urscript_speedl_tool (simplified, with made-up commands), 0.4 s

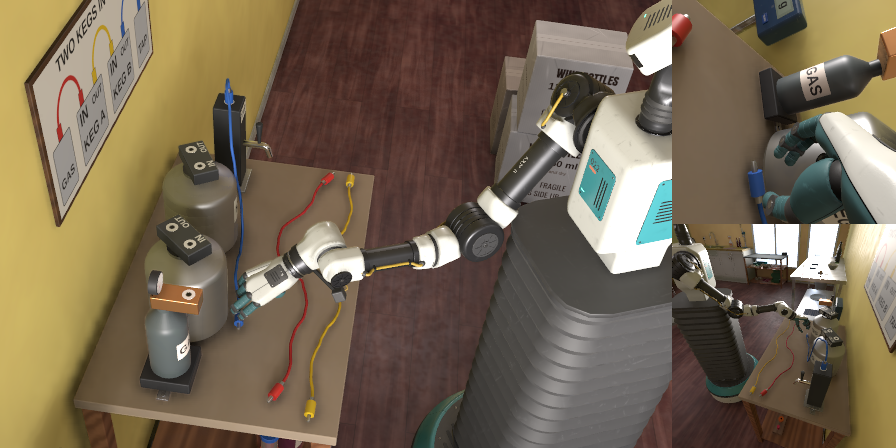R -90 1338 1154, -42 88 23, -71 -16 -69, 37, tips 15 21 125, 24 73 126, 7 73 125, -10 40 66, -22 39 60. Base. Camera 2163, 5 69 73, 100 -7 0

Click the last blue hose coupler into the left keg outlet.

speedl(in_tool([0.013, 0.011, 0.048, 0.06, -0.05, 0.22]), a=5)
rq_move(157)
set_thumb([0.000, 0.000, 0.000])
set_index([0.000, 0.000, 0.000])
set_middle([0.000, 0.000, 0.000])
set_ring([0.000, 0.000, 0.000])
set_little([0.000, 0.000, 0.000])
set_base([0.000, 0.000, 0.000])
